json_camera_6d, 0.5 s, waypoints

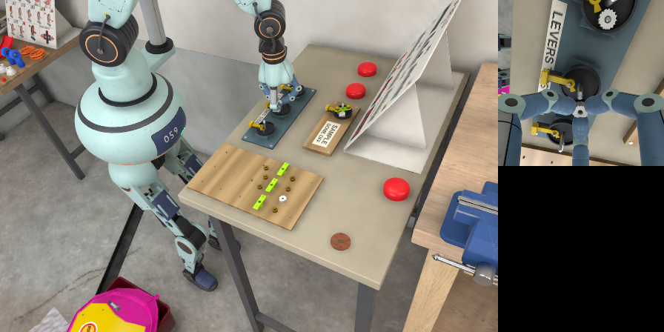R 86 -169 1113, 15 68 72, 70 45 -56, 12, tips 0 -15 131, 12 6 131, -12 7 132. Base. Camera 744, -16 -67 -72
{"arm": {"position": [0.086, -0.169, 1.113], "rotation": [0.700, -0.587, 0.406, 0.699, 0.446, -0.559], "gripper": 0.012, "thumb": [0.000, -0.015, 0.131], "index": [0.012, 0.006, 0.131], "middle": [-0.012, 0.007, 0.132]}, "base": [0.000, 0.000, 0.000]}

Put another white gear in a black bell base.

{"arm": {"position": [0.087, -0.161, 1.121], "rotation": [0.699, -0.593, 0.401, 0.698, 0.444, -0.561], "gripper": 0.000, "thumb": [0.000, -0.013, 0.130], "index": [0.009, 0.004, 0.129], "middle": [-0.010, 0.005, 0.130]}, "base": [0.000, 0.000, 0.000]}
